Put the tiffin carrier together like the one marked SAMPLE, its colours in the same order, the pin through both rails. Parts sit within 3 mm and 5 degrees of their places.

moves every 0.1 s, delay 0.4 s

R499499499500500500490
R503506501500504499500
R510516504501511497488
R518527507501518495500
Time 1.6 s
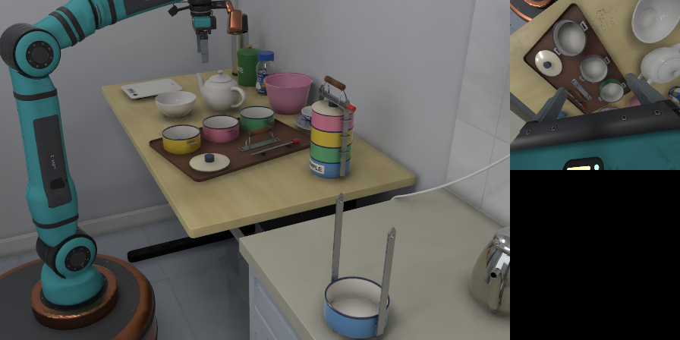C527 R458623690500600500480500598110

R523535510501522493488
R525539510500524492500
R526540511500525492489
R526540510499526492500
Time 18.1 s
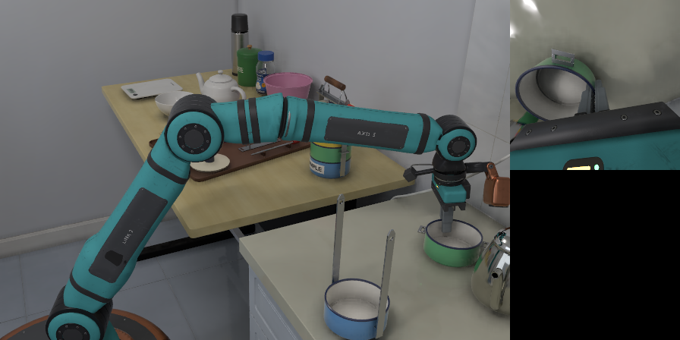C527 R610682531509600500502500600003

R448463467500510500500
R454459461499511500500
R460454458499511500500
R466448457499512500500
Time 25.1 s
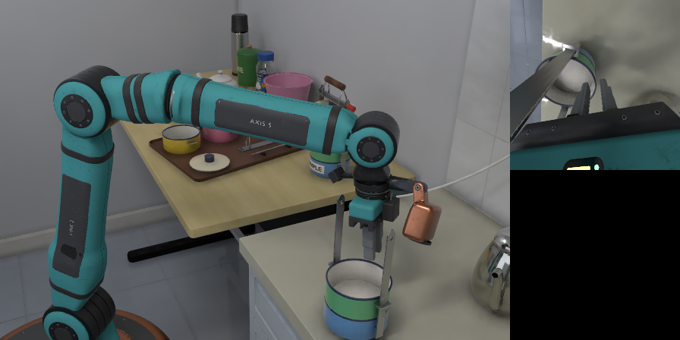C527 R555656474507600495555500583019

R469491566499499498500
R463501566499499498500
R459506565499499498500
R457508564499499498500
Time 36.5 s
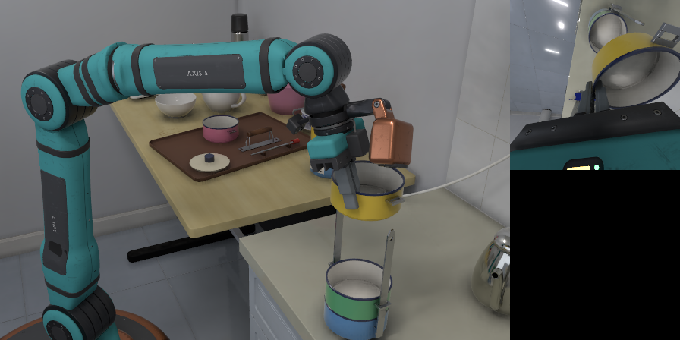C527 R540618449527594482556500583005

hold
R498498502
R498498503
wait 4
R499507501
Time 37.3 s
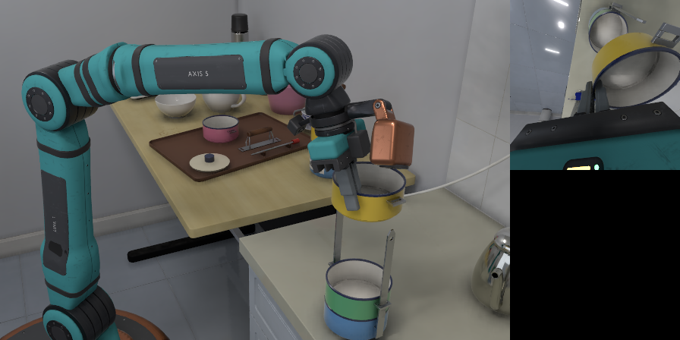C527 R540618449527594482556500583005

R498517502500501500500
R498526502
R498529502
R499526501
R499520501
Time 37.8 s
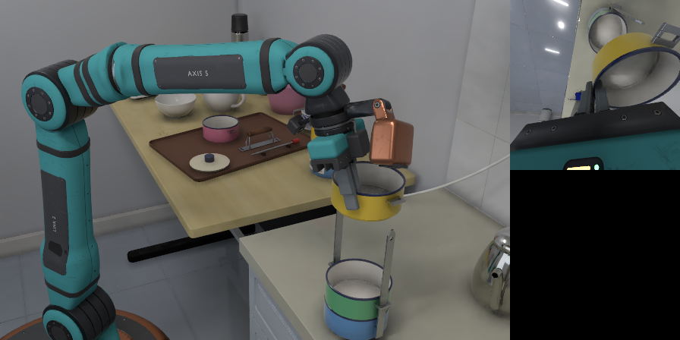C527 R540618449527594482556500583005

hold
hold
R499500501
hold
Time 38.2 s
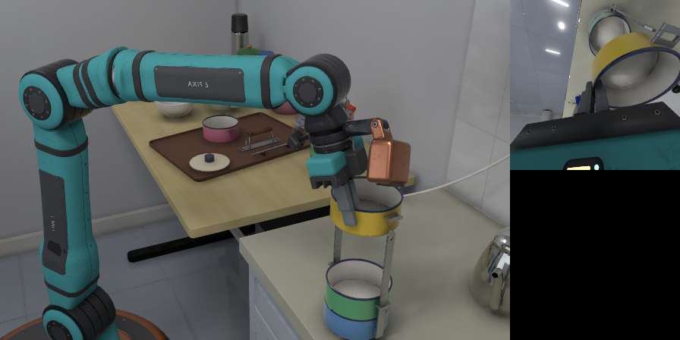C527 R540627449527594482556500583005

hold
hold
hold
hold
hold
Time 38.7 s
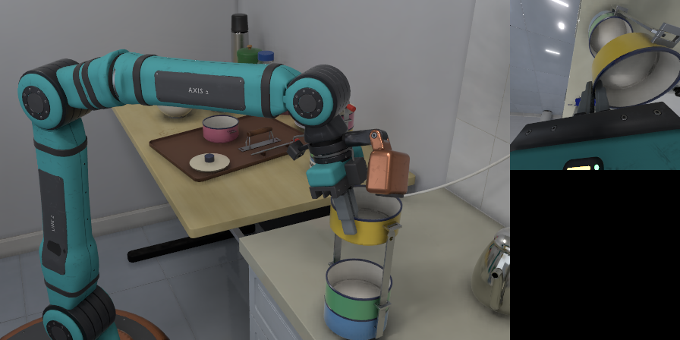C527 R540630449527595482556500583005

R498503500
R498508500
R498514500
R498520501
R498530501
R499540501
R499548501
R499550501
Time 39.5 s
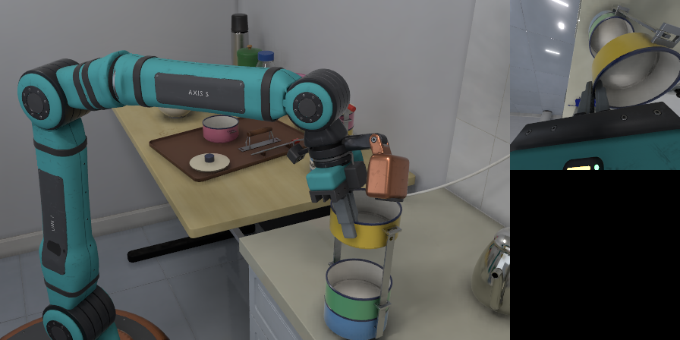C527 R540633449527594482556500583005

R498543501
R498534501
R498524501
R499516501
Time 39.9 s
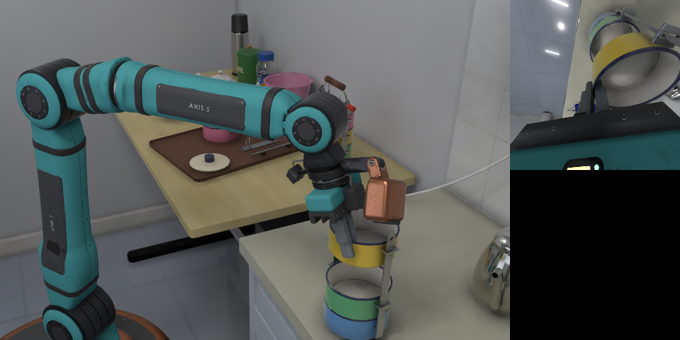C527 R540645449527594482556500583005

R499509501
hold
hold
hold
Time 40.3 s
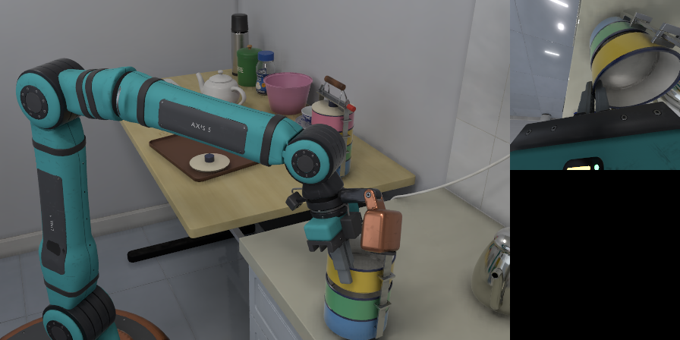C527 R540656449527595482556500583005

R499499501500500500515
hold
hold
hold
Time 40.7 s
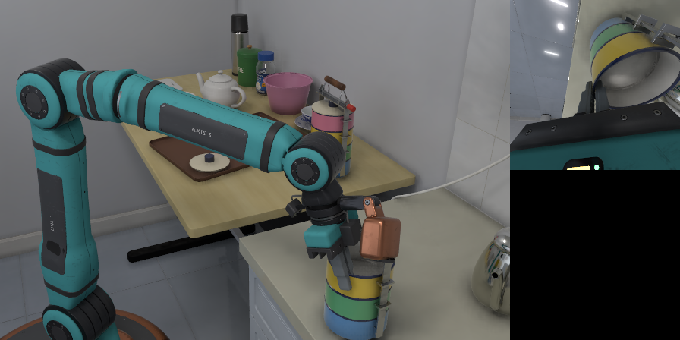C527 R540658449527594481556500583005

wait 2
R499483501
R499466501
R496445504
R492436510
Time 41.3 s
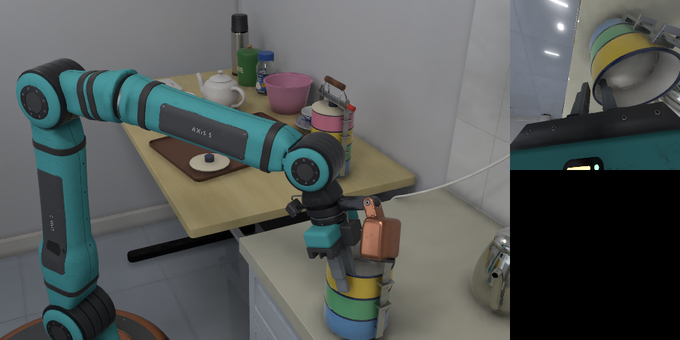C527 R540658449527594482556500583020

R483441524500499500500
R473455540500498500500
R465479553500497500500
R461500560500497500500
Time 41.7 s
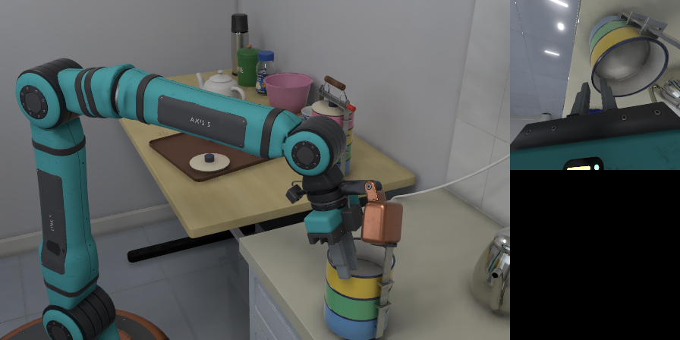C527 R540649450527594482556500583020

R461514564500496500500
R463519566500496500500
R466519569500496500500
R468518571501496500500
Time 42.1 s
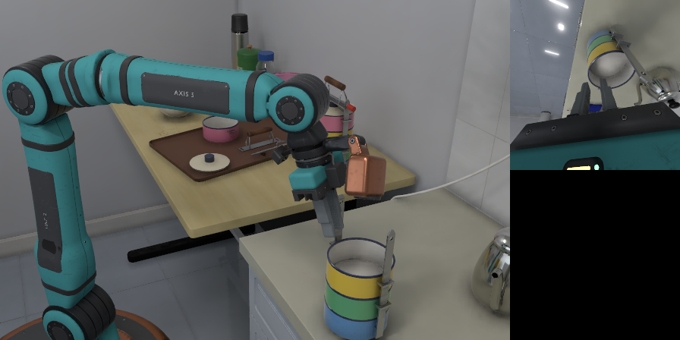C527 R533636461527594482555500584020

R470517572501496500500
R471515573501495500503
R472513573
R473512574501495500500
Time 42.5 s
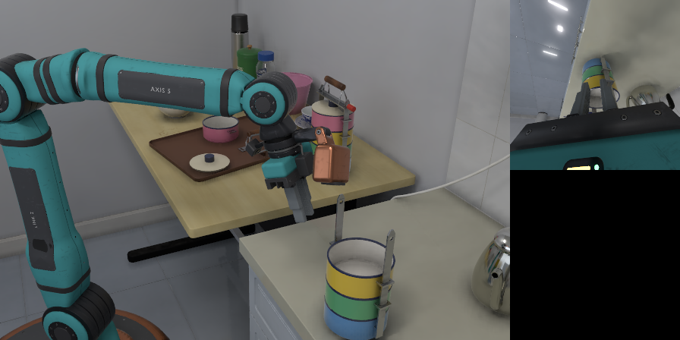C527 R522642481528594482552501586020

R475511575501496499500
R476511575501495500500
R476510576501496500500
R477509576501496500500
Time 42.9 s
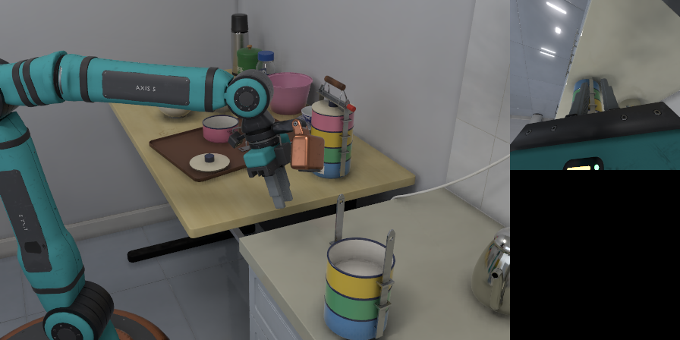C527 R513646503529594484548500588023

R477509576501496500500
R477509576501495500500
R477509576501495500500
R477509577501495500500
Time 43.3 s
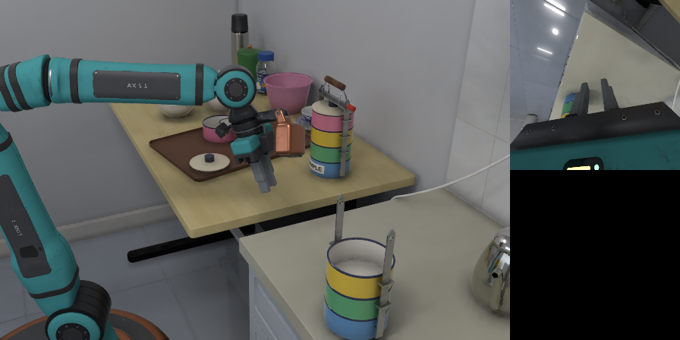C527 R505650528530594485544500590023

R478508577501496500500
R478509577501496500503
R477509576501496500500
R477509576501496500500
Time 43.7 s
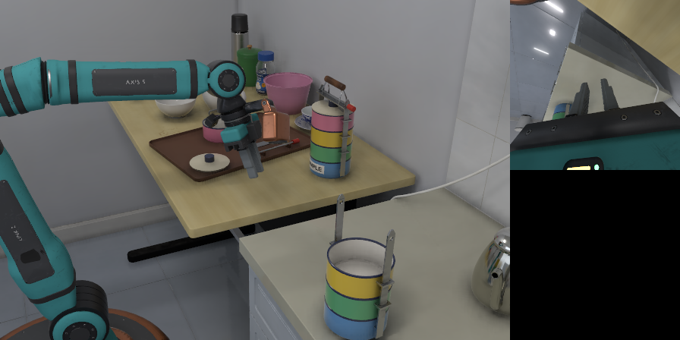C527 R499654551531594486539501592023

R477509577501496500500
R478509577501496501500
R477509577501496501500
R478509577501495501500
